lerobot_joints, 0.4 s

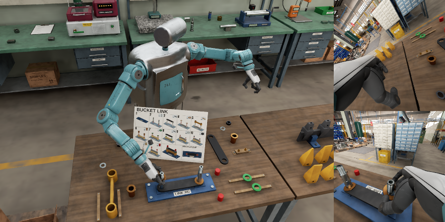R joints 20 54 -4 84 70 -47 32, 565 -445 109, 29 57 -77, 89 -45 0, 25, tips 18 20 106, 16 75 108, 7 45 64. L joints 68 62 -41 112 63 -86 35, 520 322 272, 0 0 -100, -100 7 0, 33, tips 15 -14 109, 15 -80 110, 7 -44 74. Torso joints 307. Base. Camera 1123 -939 1118, -58 53 -62, 67 75 2
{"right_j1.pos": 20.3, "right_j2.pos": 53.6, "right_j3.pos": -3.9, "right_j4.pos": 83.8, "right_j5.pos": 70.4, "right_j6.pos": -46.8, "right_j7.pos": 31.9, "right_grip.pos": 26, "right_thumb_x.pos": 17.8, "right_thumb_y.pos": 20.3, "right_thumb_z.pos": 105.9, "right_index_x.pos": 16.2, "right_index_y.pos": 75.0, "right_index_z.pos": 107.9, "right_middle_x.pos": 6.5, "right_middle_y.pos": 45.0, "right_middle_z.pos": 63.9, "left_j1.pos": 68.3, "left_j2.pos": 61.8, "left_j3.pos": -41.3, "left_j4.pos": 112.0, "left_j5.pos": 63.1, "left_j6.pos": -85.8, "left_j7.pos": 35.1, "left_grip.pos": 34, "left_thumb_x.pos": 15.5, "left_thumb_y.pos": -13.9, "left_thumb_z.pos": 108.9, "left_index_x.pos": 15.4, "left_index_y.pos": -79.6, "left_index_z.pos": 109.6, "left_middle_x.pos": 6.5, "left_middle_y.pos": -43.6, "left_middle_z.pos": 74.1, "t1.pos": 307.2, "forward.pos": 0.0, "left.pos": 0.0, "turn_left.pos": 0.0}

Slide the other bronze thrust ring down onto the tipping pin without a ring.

{"right_j1.pos": 20.2, "right_j2.pos": 53.3, "right_j3.pos": -4.1, "right_j4.pos": 84.2, "right_j5.pos": 69.7, "right_j6.pos": -46.6, "right_j7.pos": 32.7, "right_grip.pos": 22, "right_thumb_x.pos": 17.2, "right_thumb_y.pos": 22.9, "right_thumb_z.pos": 105.1, "right_index_x.pos": 16.3, "right_index_y.pos": 71.7, "right_index_z.pos": 107.2, "right_middle_x.pos": 6.5, "right_middle_y.pos": 45.0, "right_middle_z.pos": 64.9, "left_j1.pos": 68.3, "left_j2.pos": 61.8, "left_j3.pos": -41.3, "left_j4.pos": 112.0, "left_j5.pos": 63.2, "left_j6.pos": -85.8, "left_j7.pos": 35.1, "left_grip.pos": 34, "left_thumb_x.pos": 15.4, "left_thumb_y.pos": -13.8, "left_thumb_z.pos": 108.9, "left_index_x.pos": 15.4, "left_index_y.pos": -80.1, "left_index_z.pos": 109.6, "left_middle_x.pos": 6.6, "left_middle_y.pos": -43.6, "left_middle_z.pos": 74.2, "t1.pos": 307.2, "forward.pos": 0.0, "left.pos": 0.0, "turn_left.pos": 0.0}
